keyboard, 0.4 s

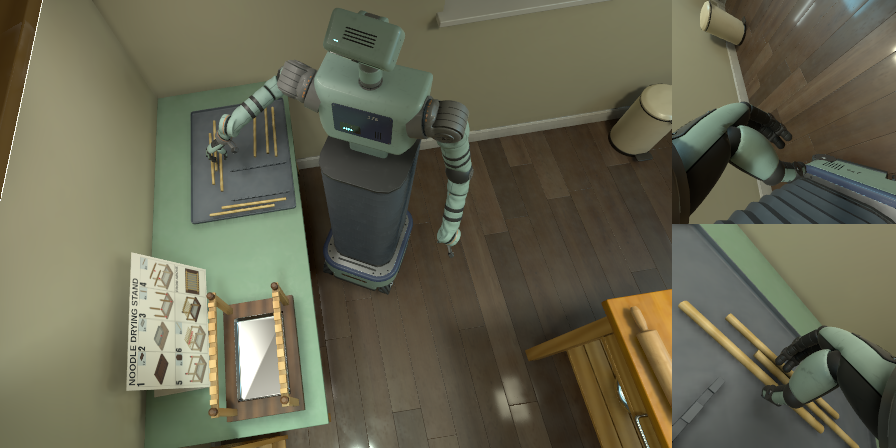R -573 1453 970, 1 100 -1, -99 1 -15, 29, tips 13 19 105, 18 60 106, 3 60 105. L 355 1745 705, -39 92 10, -79 -28 -54, 30, tips 13 -18 104, 17 -61 105, 3 -60 105. Base. Camera 2300, -6 91 41, 100 6 0

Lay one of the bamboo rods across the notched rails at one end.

R> s2 L> x1
